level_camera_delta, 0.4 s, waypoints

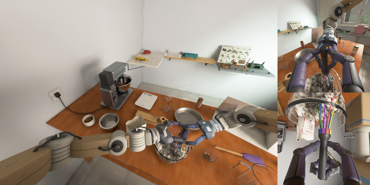R 224 506 272, -87 48 -11, 13 1 -99, 14, tips 0 -15 145, 0 16 146. L 212 429 271, 94 16 29, 30 -1 -95, 14, tips 0 16 145, 0 -15 146. Base. Head 1 38. Camera 725, 0 62 79, 100 0 0

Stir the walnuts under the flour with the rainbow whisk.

R459517562500500499486t500529484i500458472 L455517560500500500486t500470484i500542470 B500500499
